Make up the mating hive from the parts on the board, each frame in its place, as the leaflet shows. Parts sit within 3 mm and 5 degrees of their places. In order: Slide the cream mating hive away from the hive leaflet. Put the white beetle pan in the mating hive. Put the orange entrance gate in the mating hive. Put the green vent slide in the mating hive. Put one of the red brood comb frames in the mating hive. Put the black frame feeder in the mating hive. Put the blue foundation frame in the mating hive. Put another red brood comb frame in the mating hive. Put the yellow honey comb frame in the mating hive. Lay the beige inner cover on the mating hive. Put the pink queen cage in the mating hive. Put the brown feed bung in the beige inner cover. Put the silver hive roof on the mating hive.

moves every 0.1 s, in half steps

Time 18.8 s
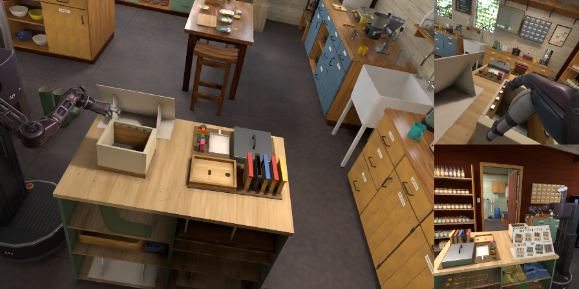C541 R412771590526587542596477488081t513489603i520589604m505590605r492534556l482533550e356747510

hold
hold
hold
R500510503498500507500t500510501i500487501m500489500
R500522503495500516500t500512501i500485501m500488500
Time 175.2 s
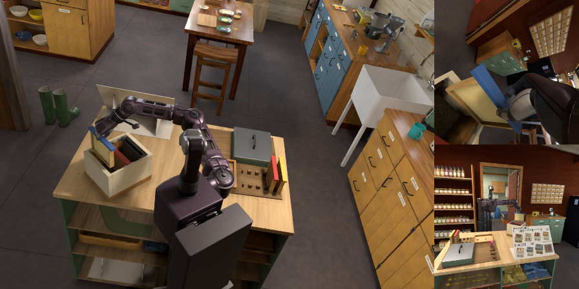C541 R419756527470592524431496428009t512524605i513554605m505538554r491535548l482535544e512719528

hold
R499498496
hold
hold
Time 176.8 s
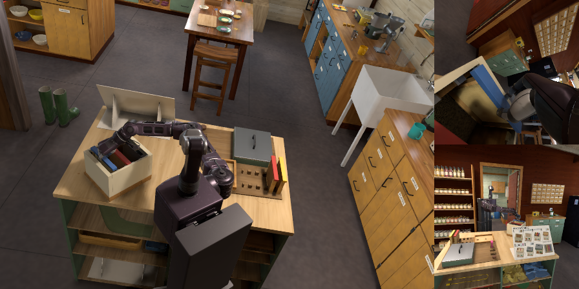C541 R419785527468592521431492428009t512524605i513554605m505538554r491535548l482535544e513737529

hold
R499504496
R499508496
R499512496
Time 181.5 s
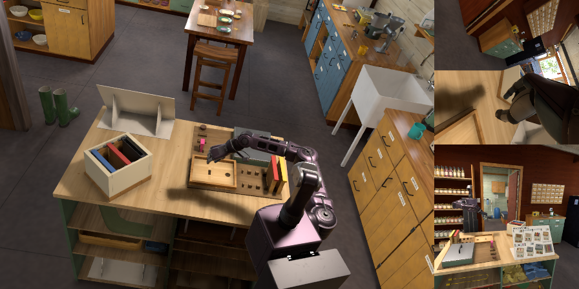C541 R541774529477593530410492457014t513521605i513558606m506537562r491533556l482533551e630729503

hold
hold
hold
hold
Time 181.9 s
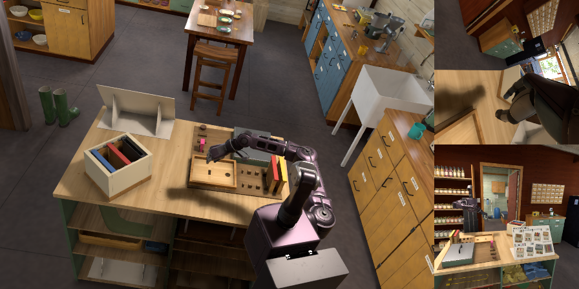C541 R540774529477593530410492456014t513521605i513558606m506537562r491533556l482533551e630729503

hold
hold
hold
hold
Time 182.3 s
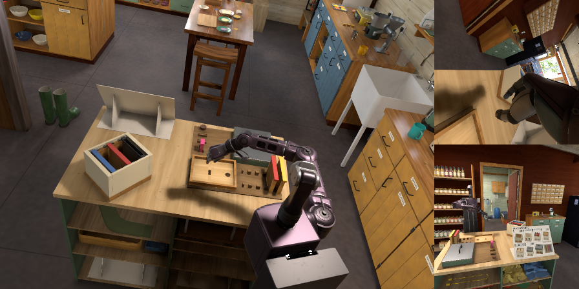C541 R540774529477593530410492456014t513521605i513558606m506537562r491533556l482533551e630729503

R521502504500504500500t500498500i500502500
R547508512502508499500
R576514519500512497500
R594516526500514497500e576504487
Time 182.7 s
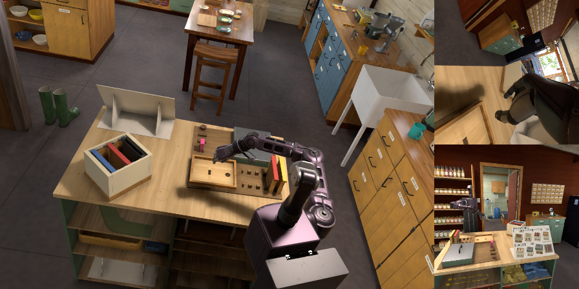C541 R551776533480593531408493462017t512519605i513560606m506537562r491533556l482533551e638730502

R605518530500516497500e582504482
R605518530500518497500e581506477
R605520530500518497500e576506477
R607520530500518497500e570506473
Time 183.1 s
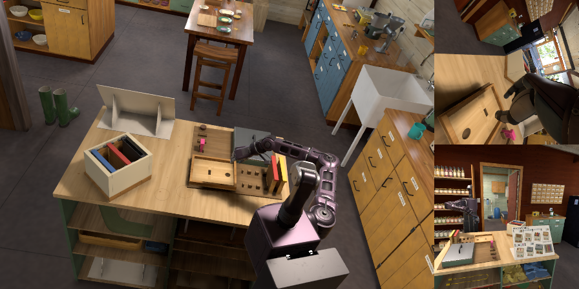C541 R573780540485593534404494474017t512519605i513560606m506537562r491533556l482533551e654731498

R607520530500516497500e566506471
R607520530501516494500
R606518532501518494500
R606518532502518496500
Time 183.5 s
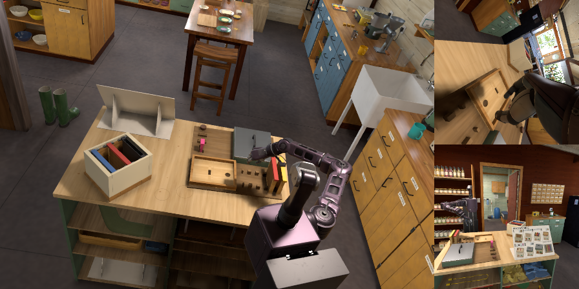C541 R592784546491593536401497484017t512519605i513560606m506537562r491533556l482533551e666733492

R607520530500518497500
R607518530500518497500
R605518530500518497500e533506474
R596518529502516496500e524502482
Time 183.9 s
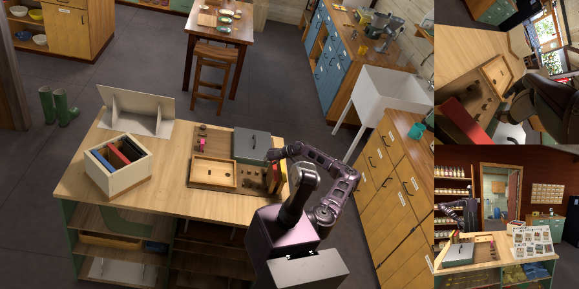C541 R617788554498593537400498498017t512519605i513560606m506537562r491533556l482533551e675735487

R578514523502512496500
R554510514500508497500
R528504506
hold
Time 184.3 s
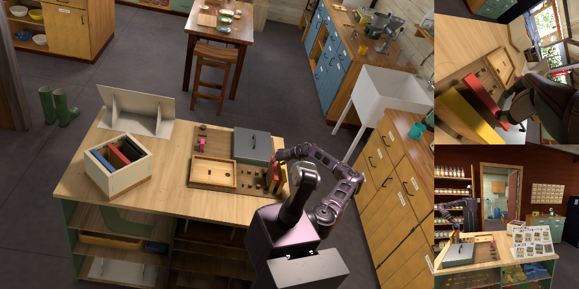C541 R627791557501593537400500502017t512519605i513560606m506537562r491533556l482533551e677736484

hold
hold
hold
R498512504500502500500
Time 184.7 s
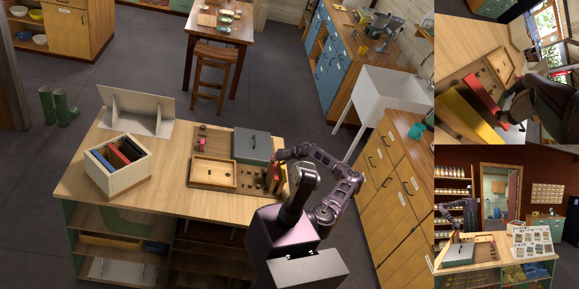C541 R627791557501593537400500503017t512519605i513560606m506537562r491533556l482533551e677736484

R497526510
R496536508
R496534505
R497530500
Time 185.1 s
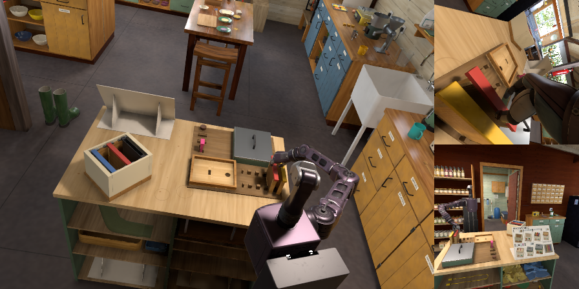C541 R627798559501593537400500503017t512519605i513560606m506537562r491533556l482533551e675739486

R499524498
R500514497
hold
R498498497
Rt500507500i500494500
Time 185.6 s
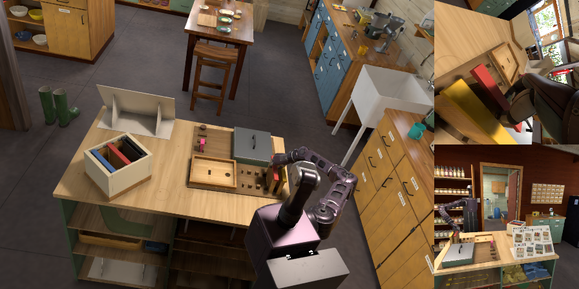C541 R627800559501593537400500503017t512519605i513560606m506537562r491533556l482533551e674741486

hold
Ri500494500
Rt500503500i500496500
Rt501505498i501494498r500500499l501500499
Rt501510497i502490497m500500498r500500498l501500498
Rt501512496i502488496m500500497r500500497
Rl501500498
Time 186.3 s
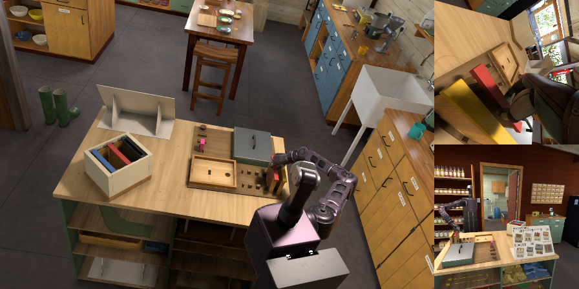C541 R627800559501593537400500503009t513525604i513554605m506537560r491533554l482533549e674741486

Rm500500497r500500497l501500498
Rl501500498
Rm500500497r500500498l500500498
Rr500500498l500500498
hold
Rm500500498r500500498l500500498
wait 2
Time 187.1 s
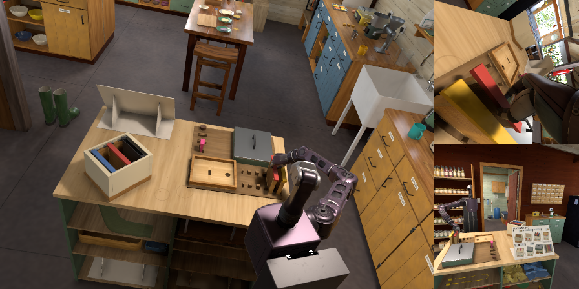C541 R627800559501593537400500503009t513525604i513554605m506537555r492533549l482533544e674741486

R499478498m500500498r500501499l500501499
R498460497
R495442491
R493434478e522464486
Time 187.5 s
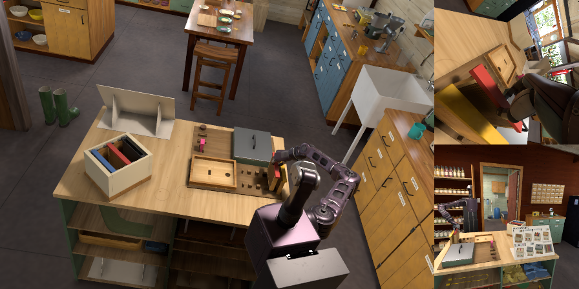C541 R626792559501593537400500503009t513525604i513554605m506537553r492534548l482534543e676739486

R487430464m500501499r500501499l500501499
R486432455
R485444458
R488460469500500500500
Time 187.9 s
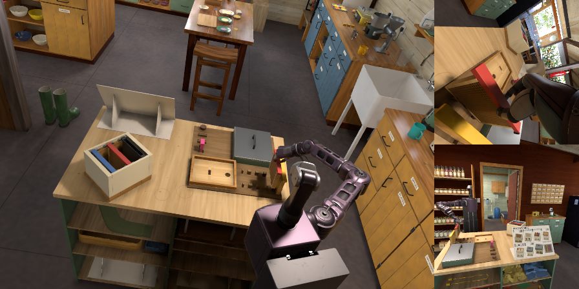C541 R624780551501593537400500504009t513525604i513554605m506538552r492535547l482535543e681732481

R494480482r500501499
hold
hold
hold
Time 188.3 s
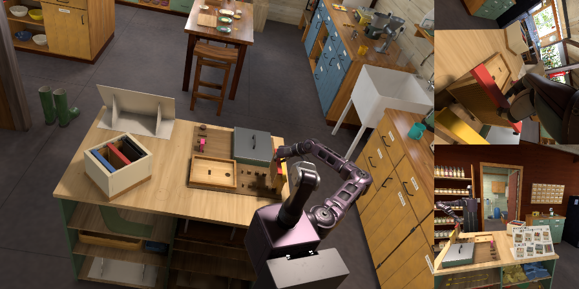C541 R624779550501593537400500504009t513525604i513554605m506538552r492535547l482535542e682731480

hold
B502502502
B507508507
B515517514
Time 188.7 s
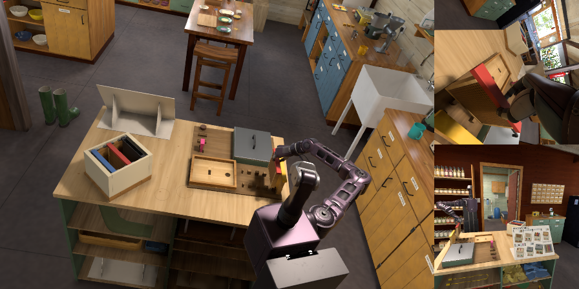C541 R621779551500593537400499502009t513525604i513554605m506538552r492536547l482535542e680731481

B523526521
B530534528
B535541533
B539547538
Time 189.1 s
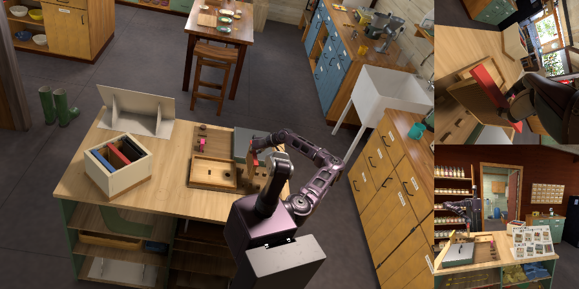C541 R589779561498593537400500494009t513525604i513554605m506538552r492536547l482535542e658731495

B542551542
B543552543
B544553543
B543551541
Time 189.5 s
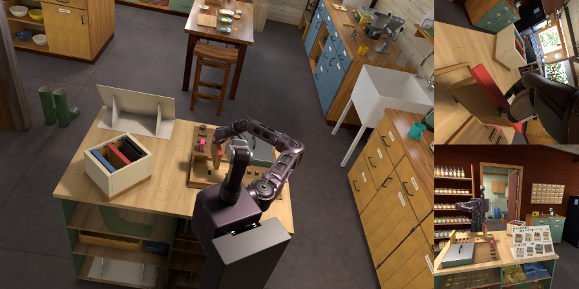C541 R548779569494593537401500483009t513525604i513554605m506538552r492536547l482535542e620731513

B540548539
B536542535
B532537530
B525529524
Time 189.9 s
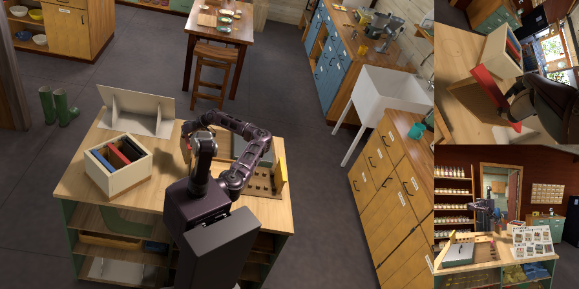C541 R506779573490593536404500472009t513525604i513554605m506538552r492536547l482535542e587731524

B518520517
B510511509
hold
hold
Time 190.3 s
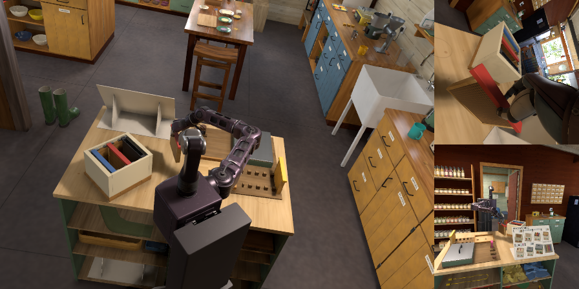C541 R497779574489593535405500470009t513525604i513554605m506538552r492536547l482535542e576731527

hold
hold
hold
hold
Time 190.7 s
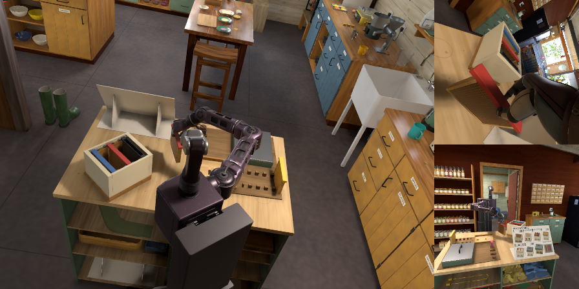C541 R497779574489593535405500470009t513525604i513554605m506538552r492536547l482535542e575731527

hold
hold
R499476496
R498450497
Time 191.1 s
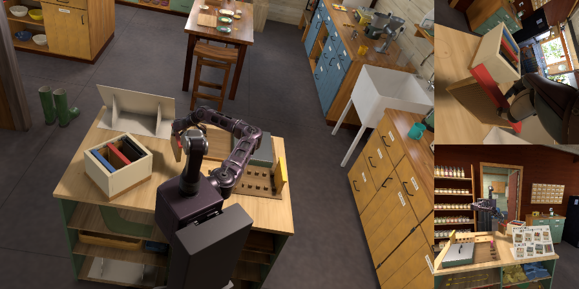C541 R497776574489593535405500470009t513525604i513554605m506538552r492536547l482535542e576731527

R498420497
R499404496
R494394492500498500500
R483396488500496500500e482458504
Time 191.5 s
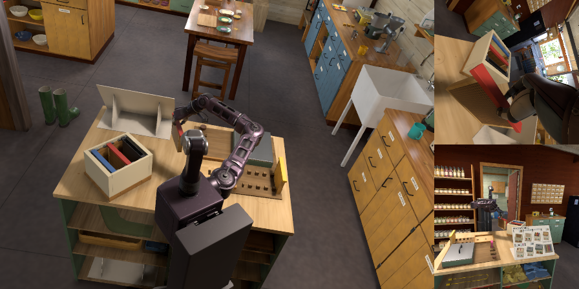C541 R496757573488593535405500469009t513525604i513554605m506538552r492536547l482535542e575726527

R456410476500492500500e466458511
R432434462500488500500
R412464452500484500500
R407492448500482500500
